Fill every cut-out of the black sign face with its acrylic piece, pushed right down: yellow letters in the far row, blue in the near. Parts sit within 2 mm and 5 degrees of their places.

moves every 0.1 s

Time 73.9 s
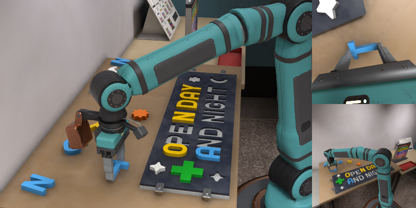C528 R473673478500600500472500404069

R519468527500490500500
R528474541500485500500
R536485555500480500500
R543492564500476500500
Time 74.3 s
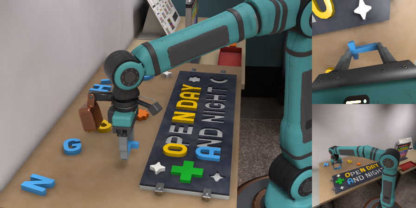C528 R482666491500600500489500401069

R546496569500474500500
R547498571500473500500
R548499571500473500500
R548499571501473500500
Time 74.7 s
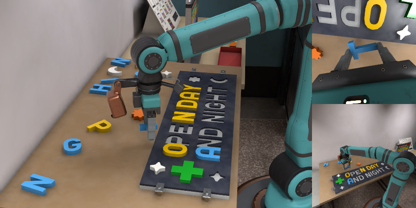C528 R497665514500600499520499402069

R548499571501474500500
R548499571501474500500
R548499572501474500500
R548499572501473500500
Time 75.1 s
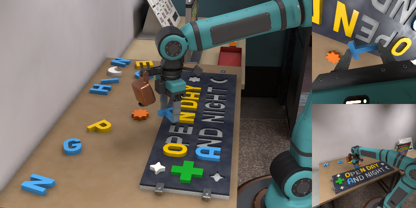C528 R512665537499600499548500412069

R548499571501473500500
R548499571501473499500
R548499571501474499500
R547499571501474499500
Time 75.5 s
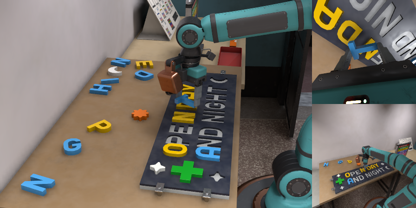C528 R527665560500600499572499431069

R546499569501474500500
R545499567502475500500
R544500565502476500500
R543502564502476499500
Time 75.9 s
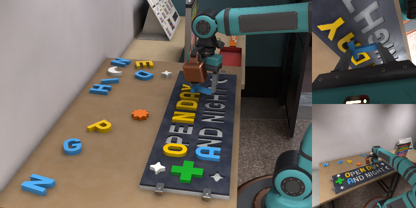C528 R540665580499600499587500451069

R541506562501477499500
R539511559501478499500
R534514550501482499500
R526513538502487499500
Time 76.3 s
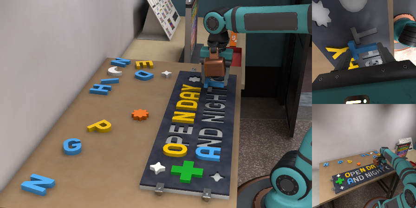C528 R554669600499600499597500476069

R517510524502492499500
R509505513
hold
R501499502500499500500
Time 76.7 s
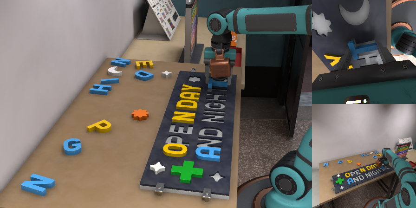C528 R557671605500600500598500481069

hold
hold
hold
R500505500
R500510500
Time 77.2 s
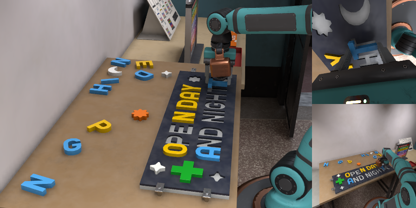C528 R556671605500600500598500482069

R500511500
R500508500
R501504499
R501502498
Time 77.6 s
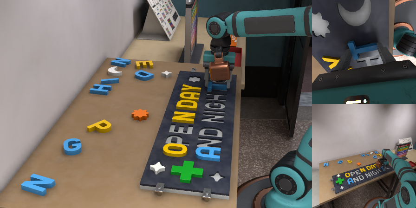C528 R556675605500600500598500482069

R502501499
R503500501
R502500502
R500500502
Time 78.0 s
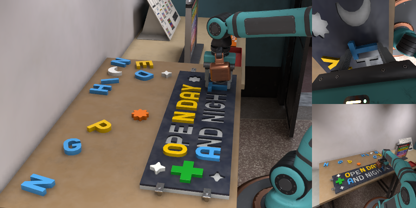C528 R557675605500600500598500482069

R500502501
R500504500
R501504500
hold
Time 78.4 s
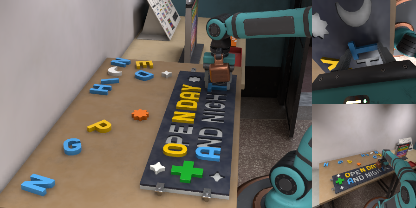C528 R556676605500600500598500482069

hold
R501501500500500500510
R501501500500500500509
hold
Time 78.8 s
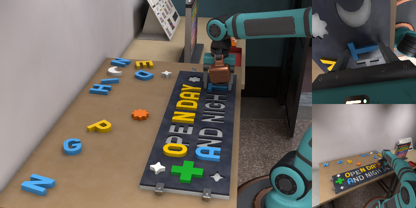C528 R556677605500600500598500482078

hold
R501497499
R501491499
R500483500
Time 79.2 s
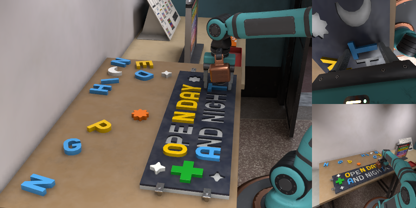C528 R556676605500600500598500482078

R496477505500502500500
R489475511500506500480
R478478522500512500500
R466483532500518500500
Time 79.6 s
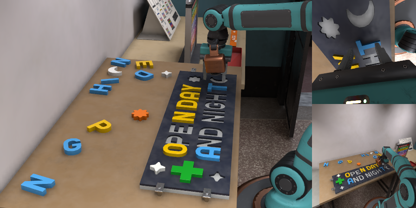C528 R552668609500600500596500474058

R454490543500523500500
R446495551500527500500
R442499555500530500500
R441500557500531500500
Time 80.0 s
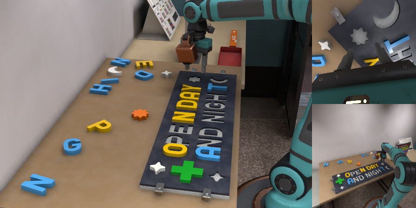C528 R534666625501600500584499446058

R441500557500531500500
R441499557501531501500
R440499557501531501500
R440500556501531501500
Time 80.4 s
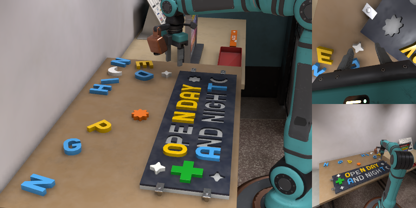C528 R515666644501600499560499420058

R440502556501530501500
R441506555501530501500
R445512552501528500500
R451517546501525500500
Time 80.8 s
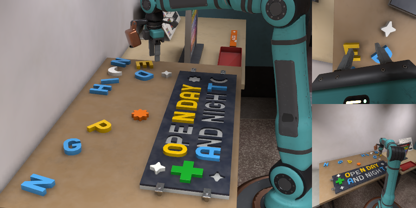C528 R495669662501600499530499405058

R462518535501519500500
R474514523501513501500
R487508512501507501500
hold
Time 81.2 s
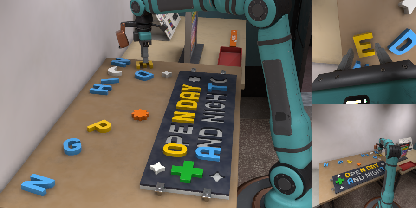C528 R487674670501600500515500401058

R499500501
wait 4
R501498498
hold
hold
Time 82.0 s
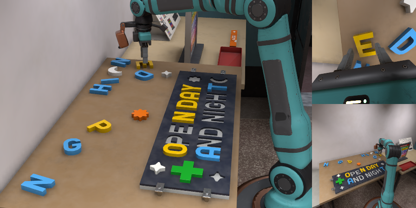C528 R487674670500600500515500401058

hold
R500503499
R500508499
R501511499
R501512499
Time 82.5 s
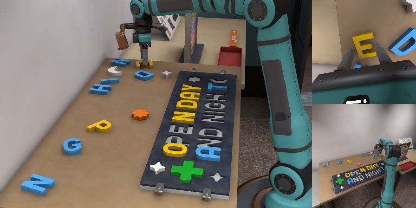C528 R486677670500600500515500401058

R501508499
R501505499500501500460
R501501499500501500460
R501499499500500500460
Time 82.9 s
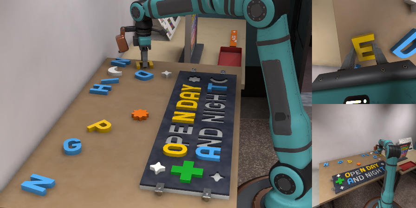C528 R487679670500600500515500401043

R501499499500500500490
R501497499500500500490
R501489499500500500490
R501479498500499500500
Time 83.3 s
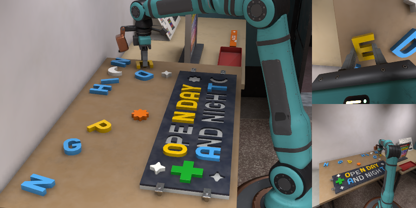C528 R487678670501600500515500401043

R502469492500496501500
R504464483500491501500
R508468467500482500500
R512474452500472500500
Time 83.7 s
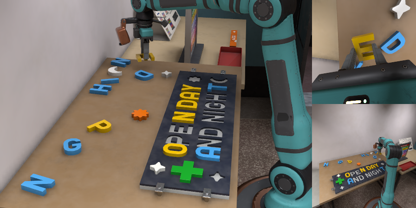C528 R488668664500600500527500404043

R516485436500463500500
R518492425500457500500
R520496418500453500500
R520498416499452500500
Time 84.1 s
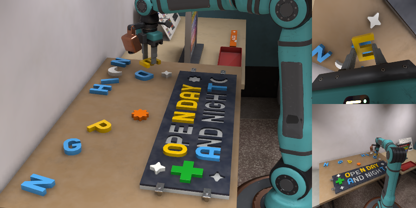C528 R493665640500600501569501428043

R521498415499451500500
R521499415499451500500
R521499415499451499500
R521499415499451499500
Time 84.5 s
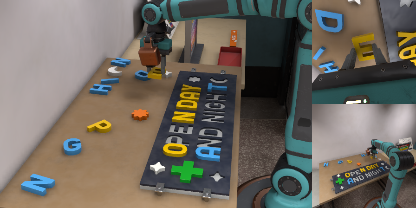C528 R500665613500600501597500475043

R520499415499451499500
R520499416499451500500
R521499416499451500500
R521499416499451500500
